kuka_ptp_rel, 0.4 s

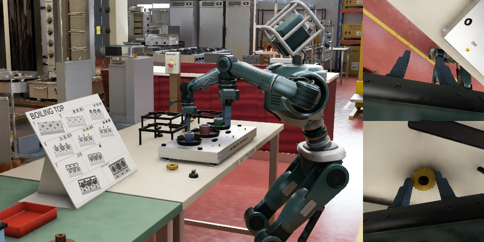R joints 106 57 -118 95 -83 74 34, 479 -328 841, 0 0 -100, 3 -100 0, 47. L joints 111 74 -89 110 -77 108 38, 384 363 1012, 0 0 -100, 0 -100 0, 53. Torso joints 314. Base. Camera 659 2232 1362, -6 -98 -18, -100 6 0

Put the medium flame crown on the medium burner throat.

R: PTP_REL {A1 0.73, A2 0.18, A3 0.33, A4 0.19, A5 0.35, A6 0.92, A7 -0.54}
R: GRIP(36.9)
